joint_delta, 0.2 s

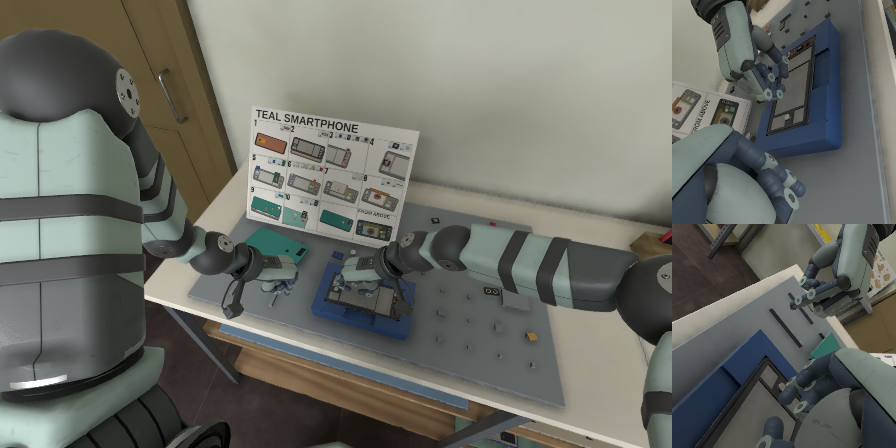R joints 102 6 59 88 20 -17 -91, 445 115 62, 0 4 -100, -7 100 4, 6, tips 14 26 90, 15 53 91, 5 37 63, -8 34 55. L joints 139 19 -27 133 -41 7 -77, 384 248 76, 0 0 -100, -73 68 0, 0, tips 18 -37 67, 15 -41 105, 5 -36 62, -8 -33 56. Torso joints 760. Base. Head 22 48. Camera 128 32 642, 62 25 -74, 37 -93 0

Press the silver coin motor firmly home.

R521568475567492509485499t500500500i500500500m500500499r500500500 L500500500500500500500501t500500500i500499500m500500500r500500500 B500500500
